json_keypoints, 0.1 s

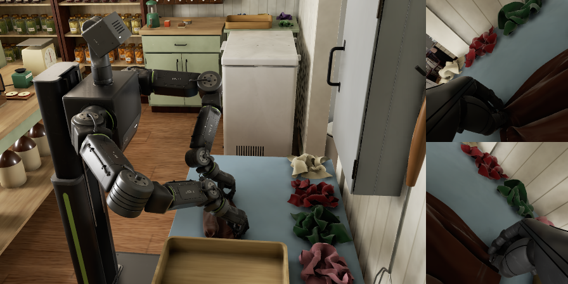R 513 -199 776, 3 1 -100, 97 23 3, 0, tips 13 41 101, 20 48 104, 5 47 103, -9 36 47, -19 35 43. L 463 -10 774, 2 0 -100, -96 -27 -2, 0, tips 17 -37 103, 20 -47 106, 4 -38 101, -8 -36 47, -18 -35 43. Base. Camera 596 -1253 1675, -13 87 -47, 99 13 -3
{"right": {"points": [509.6, -199.4, 895.6, 503.0, -201.0, 775.4, 522.5, -196.5, 775.9], "thumb": [13.0, 40.9, 100.8], "index": [19.7, 48.2, 104.3], "middle": [4.6, 46.9, 103.2], "ring": [-8.5, 36.1, 47.3], "little": [-18.6, 35.2, 42.8]}, "left": {"points": [460.7, -10.2, 894.2, 453.0, -12.6, 774.0, 472.3, -7.2, 774.3], "thumb": [16.8, -37.2, 102.7], "index": [20.0, -47.2, 105.6], "middle": [4.2, -38.3, 101.3], "ring": [-8.4, -36.0, 46.8], "little": [-18.2, -34.9, 42.6]}, "base": [0.0, 0.0, 0.000]}

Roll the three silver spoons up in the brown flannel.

{"right": {"points": [500.2, -201.7, 909.2, 497.7, -202.1, 788.8, 517.2, -197.7, 790.1], "thumb": [16.0, 58.6, 90.7], "index": [17.7, 35.3, 99.3], "middle": [4.4, 38.2, 98.8], "ring": [-8.7, 36.3, 47.2], "little": [-18.3, 35.3, 42.7]}, "left": {"points": [454.2, -12.6, 905.1, 449.1, -13.7, 784.8, 468.4, -8.6, 785.6], "thumb": [16.6, -59.9, 90.1], "index": [16.4, -31.5, 98.3], "middle": [4.2, -32.9, 97.7], "ring": [-8.5, -35.6, 47.2], "little": [-17.6, -34.1, 43.2]}, "base": [0.0, 0.1, 0.000]}
